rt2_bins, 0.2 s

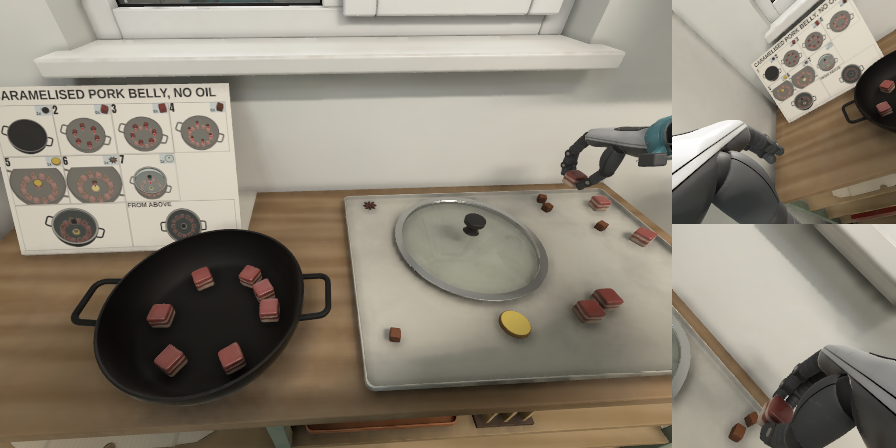R 477 -690 106, 20 -6 -98, 95 -24 21, 24, tips 15 27 124, 21 66 125, 4 66 125. L 410 330 264, 0 1 -100, -100 0 0, 96, tips 15 12 123, 21 -106 124, 4 -106 125. Base. Head -26 42. Camera 217 -36 437, 68 -32 -66, -43 -90 0

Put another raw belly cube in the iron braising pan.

0 136 169 134 129 127 125 231 128 128 128 128 128 128 128 128 128 128 128 128 128 128 128 0 128 128 128 128 128 128 128 128 128 128 128 128 128 128
